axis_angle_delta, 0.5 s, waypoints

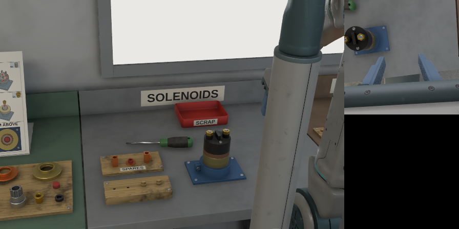R 437 -16 221, 33 3 -94, 9 -100 0, 60. Base. Camera -546 326 730, 88 -7 -47, -6 -100 3

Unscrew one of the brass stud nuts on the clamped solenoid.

position: 1.7 3.6 -0.6; rotation: 0.26 0.17 -0.95 32.7; gripper: 3.9
base: 0.0 0.0 0.0
